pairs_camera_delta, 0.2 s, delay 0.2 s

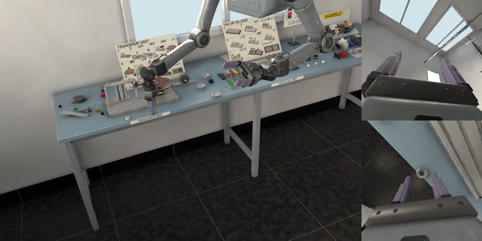R -161 -78 1982, 9 83 55, 17 -56 81, 46. L 208 -191 1412, -84 10 -53, 40 77 -50, 94. Base. Camera 1871, -9 -83 -55

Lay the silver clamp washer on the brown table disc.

R: position x=+0 y=+6 z=+6 rotation rx=+0.3 ry=+2.5 rz=+1.6 | L: position x=+0 y=+0 z=+0 | base forward=+0 left=+0 turn_left=+0.0
